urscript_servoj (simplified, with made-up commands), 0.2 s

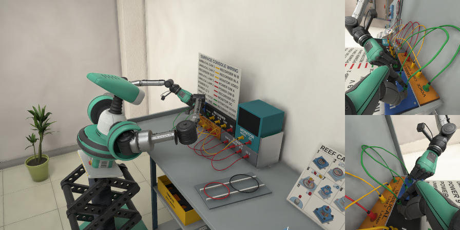R joints 120 33 -90 85 99 -47 -51, 669 -8 134, 61 0 -80, -2 100 -1, 0, tips 14 37 124, 16 59 126, 7 44 66, -10 42 58, -21 41 53. L joints 124 52 -98 94 110 -41 -68, 671 127 131, 69 -2 -72, 2 100 0, 0, tips 14 -36 124, 16 -58 125, 6 -44 66, -10 -42 58, -21 -41 53. Torso joints 129. Base. Camera -302 -1444 948, 42 80 -43, 89 -46 0
right: servoj([2.0892, 0.5706, -1.5785, 1.4828, 1.7343, -0.8278, -0.8837])
right: rq_move(255)
right: set_thumb([0.014, 0.037, 0.124])
right: set_index([0.016, 0.059, 0.126])
right: set_middle([0.007, 0.044, 0.066])
right: set_ring([-0.010, 0.042, 0.058])
right: set_little([-0.021, 0.041, 0.053])
left: servoj([2.1597, 0.8991, -1.7049, 1.6364, 1.9112, -0.7117, -1.1861])
left: rq_move(255)
left: set_thumb([0.014, -0.036, 0.124])
left: set_index([0.016, -0.058, 0.125])
left: set_middle([0.006, -0.044, 0.066])
left: set_ring([-0.010, -0.042, 0.058])
left: set_little([-0.021, -0.041, 0.053])
set_torso([0.129])
set_base([0.000, 0.000, 0.0000])

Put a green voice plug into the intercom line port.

right: servoj([2.0865, 0.5658, -1.5773, 1.4735, 1.7361, -0.8283, -0.8895])
right: set_thumb([0.014, 0.044, 0.121])
right: set_index([0.017, 0.052, 0.123])
right: set_little([-0.021, 0.041, 0.054])
left: servoj([2.1575, 0.8943, -1.7025, 1.6272, 1.9147, -0.7139, -1.1916])
left: set_thumb([0.015, -0.044, 0.122])
left: set_index([0.016, -0.051, 0.123])
